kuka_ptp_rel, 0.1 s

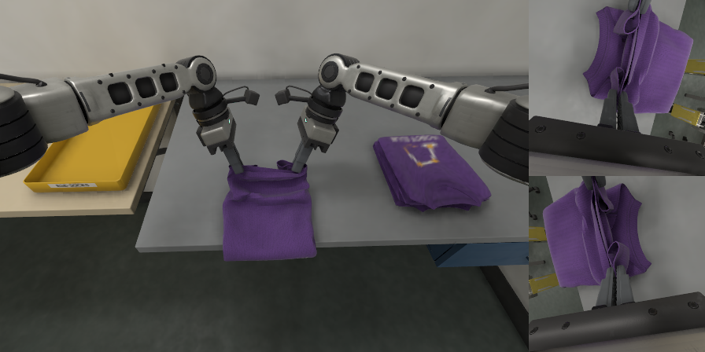R joints 77 19 -87 58 103 -82 -54, 518 -74 883, -22 30 -93, 97 2 -23, 3. L joints 79 19 -93 59 107 -77 -49, 514 60 883, -21 -32 -92, -97 -3 24, 4. Torso joints 431. Base. Head 0 49. Camera 118 0 1301, 66 0 -75, 0 -100 0

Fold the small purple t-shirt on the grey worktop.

R: PTP_REL {A1 0.89, A2 2.31, A3 0.58, A4 5.05, A5 -0.78, A6 0.71, A7 2.65}
R: GRIP(0.7)
L: PTP_REL {A1 1.10, A2 2.25, A3 0.50, A4 4.82, A5 -0.88, A6 0.88, A7 2.53}
L: GRIP(0.7)
